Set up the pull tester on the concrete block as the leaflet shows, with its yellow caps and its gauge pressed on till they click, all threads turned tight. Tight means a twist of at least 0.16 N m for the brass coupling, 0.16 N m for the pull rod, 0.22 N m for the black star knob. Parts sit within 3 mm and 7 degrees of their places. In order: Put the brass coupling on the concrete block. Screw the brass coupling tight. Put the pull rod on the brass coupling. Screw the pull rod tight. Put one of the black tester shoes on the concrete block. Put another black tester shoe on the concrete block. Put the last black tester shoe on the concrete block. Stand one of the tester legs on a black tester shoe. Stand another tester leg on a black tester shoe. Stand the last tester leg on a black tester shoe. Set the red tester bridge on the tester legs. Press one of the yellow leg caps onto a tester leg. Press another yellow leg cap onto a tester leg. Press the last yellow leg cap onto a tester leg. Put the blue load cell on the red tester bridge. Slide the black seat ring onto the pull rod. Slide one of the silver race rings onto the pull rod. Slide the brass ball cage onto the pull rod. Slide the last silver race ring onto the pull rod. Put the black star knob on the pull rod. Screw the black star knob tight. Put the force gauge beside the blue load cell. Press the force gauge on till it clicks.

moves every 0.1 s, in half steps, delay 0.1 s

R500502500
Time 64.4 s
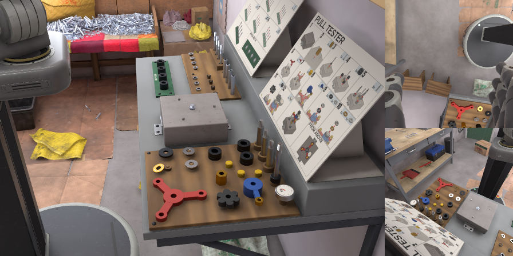C534 R406605391500600500473500596152t500408676i530590678m500590678r470590678e408497481

Ri500503499r500503499
Ri500513494r500513494
Ri500520490r500520490
Ri500528482r500528482
Ri500522485r500522485
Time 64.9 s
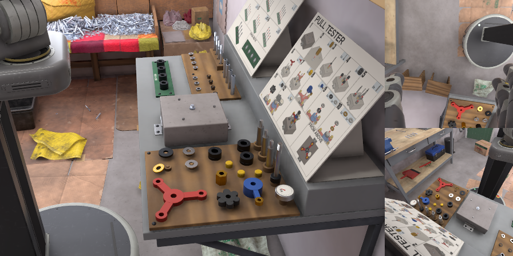C534 R406605391500600500473500596152t500408676i530605672m500590678r470605672e408497481

Ri500515489r500515489
Ri500508494r500508494
hold
Rt500501500m500499500
R505506502500506500500t500509500m500491500
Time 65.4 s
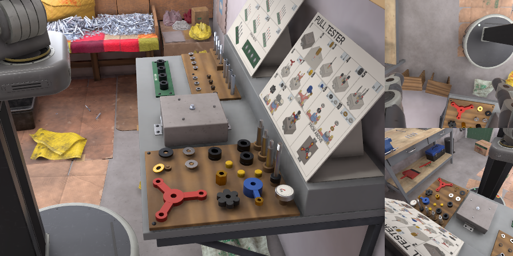C534 R406605391500600500473500596152t500407676i530624657m500590678r470624657e408497481

R515508508500514500500t500512500m500488500
R528514516500522500500t500511500m500489500
R540518523500532500500t500509499m500490499
R540518523500534500500t500508499m500489499
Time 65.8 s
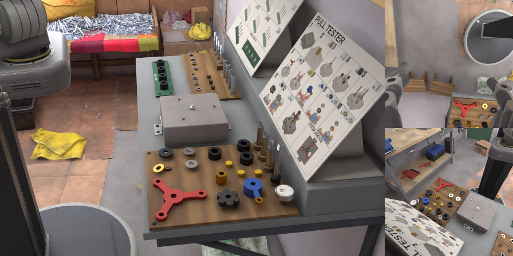C534 R410607393500600500483500599137t500418676i530625657m500578679r470625657e409496483

R531514518500526500500t500507500m500489500
R522510514500518500500t500507500m500488500
R520510510500516500500t500507500m500488500
R521514512502518499500t500508500m500488500e521504507
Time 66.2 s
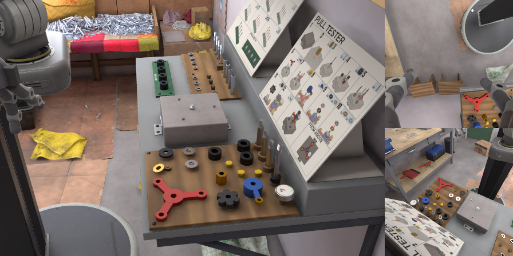C534 R417610397500600500504500600116t500426676i530625657m500566678r470625657e410496485

R522514514502518499500t500508500m500488500e545508511
R525512515500520500500t500508500m500488500e567514519
R527512514500522500500t500509500m500488500e578522522
R529512515500522500500t500509500m500488500e580528523
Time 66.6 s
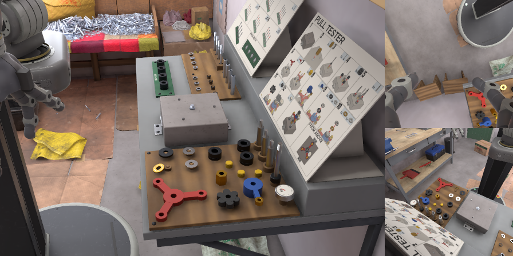C534 R423612401500600500522500598090t500436676i530625657m500549678r470625657e424499489

R528512516500522500500t500510500m500488500e578532524
R530514516500526500500t500510500m500488500e586540527
R535518521500530500500t500510500m500488500e599556530
R539520521500532500500t500511500m500495500e607570533
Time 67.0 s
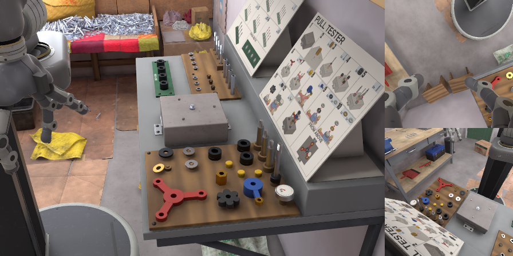C534 R429614404500600500538500593069t500445676i530625657m500537678r470625657e438505494

R539518521500532500500t500511500m500495500e604582532
R536518520502530499500t500512500m500498500e596590529
R535518521502528499500t500512500e588598526
R536518520500530500500t500512499e581606525
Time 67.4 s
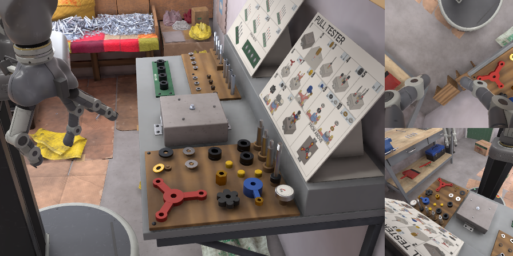C534 R437618409500600500560500580050t500457676i530625657m500530678r470625657e462524501

R536518518500530500500t500506498i500498502m500490497r500498502e572614521
R534518519502528499500t500504499i500499500m500499500r500499500e563620516
R534518519502528499500t500504499m500495499e552622510
R534518519502530499500t500510498i500496503m500489497r500496503e542624509
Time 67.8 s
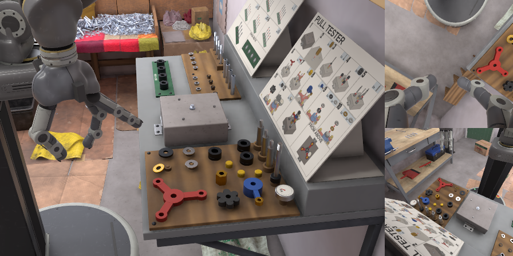C534 R447621414500600499578501562035t500467675i530623659m500525677r470623659e482557508

R535518521502532499500t500500501i500503497m500501500r500503497e532626507
R536520523502532499500t500500501i500505496m500506501r500505496e521624501
R538520524504534498500i500509492r500509492e512620497
R544522526504538498500i500505496r500505496e502618495
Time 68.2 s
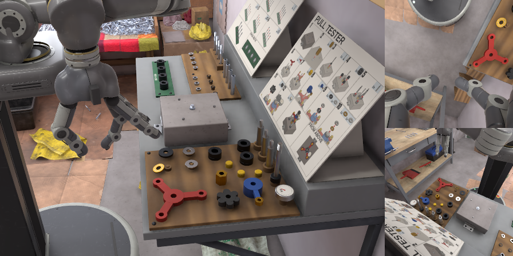C534 R454624419499600499590501544030t500470675i530619662m500523677r470619662e486579510

R548526526504542498500i500504496r500504496e495608498
R549526527502544499500i500502498m500501501r500502498e490590507
R534516519502532499500e492550506
R512508506
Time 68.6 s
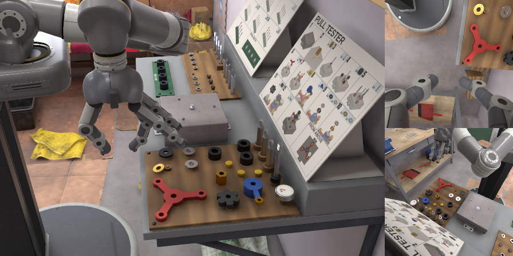C534 R465628425499600499599501514036t500469676i530624657m500528678r470624657e485605511

R499504498
hold
hold
hold
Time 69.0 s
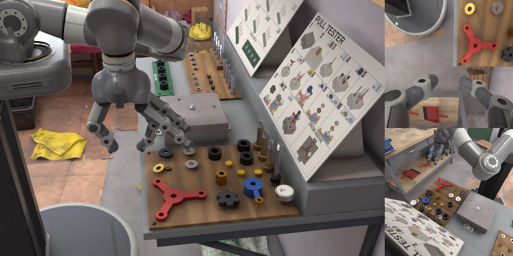C534 R467629427499600499600501509036t500469676i530625657m500529678r470625657e485607511

hold
R497504495
R497504493
R496504495
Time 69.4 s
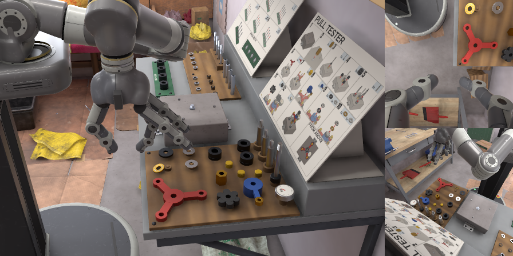C534 R467629426500600500600500509036t500469676i530625657m500529678r470625657e485607510

hold
R500502500
R500502500
hold
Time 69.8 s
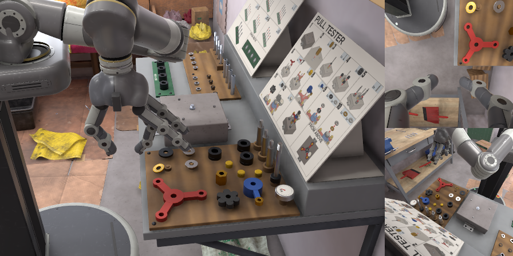C534 R466630425500600500600500509036t500469676i530625657m500529678r470625657e485607510

R504504503500486500500
R512506506500466500500
R520510508500444500500
R526514512500426500500
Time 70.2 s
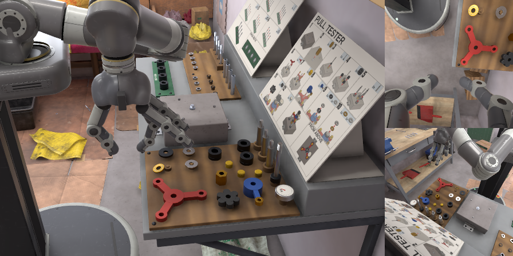C534 R468630427500600500596500527036t500469676i530625657m500529678r470625657e485607514

R530514516500414500500
R532512520502410499500e501470544
R531512518502410499500e501452544
R530514516500410500500e499456543
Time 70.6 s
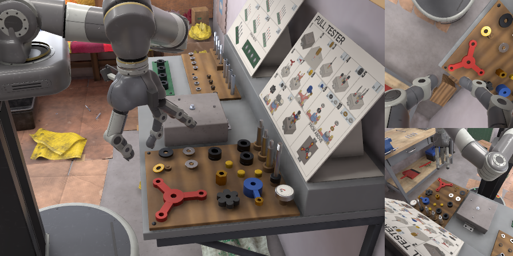C534 R474633430500600500565500576036t500469676i530625657m500529678r470625657e485603520

R532514516499410498500e497464544
R531514514499410498500
R530514512500410500500
R530514512500410500500
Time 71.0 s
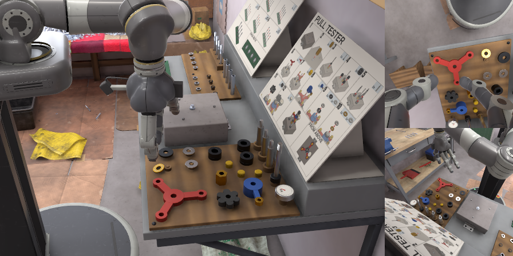C534 R483636436500600500490500600036t500469676i530625657m500529678r470625657e484591530

R528514513500410500500
R529514515500410500500
R530514516500410500500e488464535
R531514518500410500500e487468537
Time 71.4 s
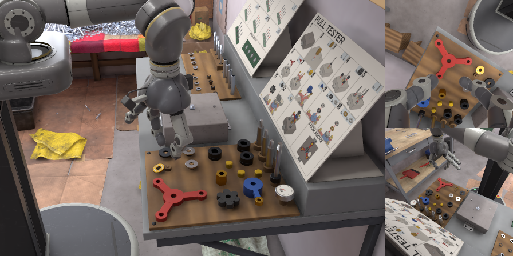C534 R489638439500600500434500575036t500469676i530625657m500529678r470625657e483584534

R531514518499410498500e486464531
R531512518499408498500e485462529
R530512516500410500500e485462525
R530514516500410500500e485460523
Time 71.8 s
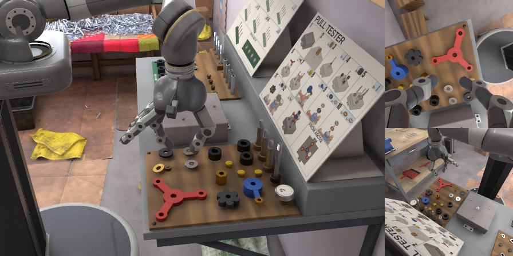C534 R496641443500600500401500513036t500469676i530625657m500529678r470625657e481575538

R530514516500410500500e485464523
R530512516500410500500
R533514517500410500500
R530514516499410498500
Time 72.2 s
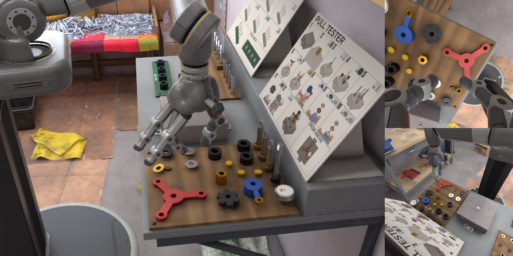C534 R503644447499600500417500445036t500469676i530625657m500529678r470625657e478566540

R530512516499408498500e485464510
R530512516500410500500e486470509
R530518516500412500500e487470506
R529524515500416500500e490476503
